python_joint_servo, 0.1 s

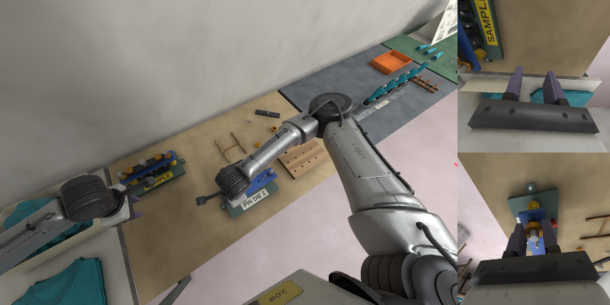R joints 80 31 -104 133 70 -82 8, 321 -83 134, 1 0 -100, 99 11 1, 30. L joints 76 55 -85 128 80 -90 -17, 400 221 196, 0 0 -100, -100 0 0, 38. Torso joints 370. Base. Head -24 62. Camera 218 -26 700, 42 -19 -89, -41 -91 0
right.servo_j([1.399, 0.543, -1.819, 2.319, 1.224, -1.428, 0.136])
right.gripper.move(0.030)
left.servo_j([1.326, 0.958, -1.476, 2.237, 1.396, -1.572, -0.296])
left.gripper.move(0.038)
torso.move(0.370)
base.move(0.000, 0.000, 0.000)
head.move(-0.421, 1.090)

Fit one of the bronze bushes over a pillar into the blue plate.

right.servo_j([1.388, 0.541, -1.827, 2.312, 1.208, -1.423, 0.135])
right.gripper.move(0.000)
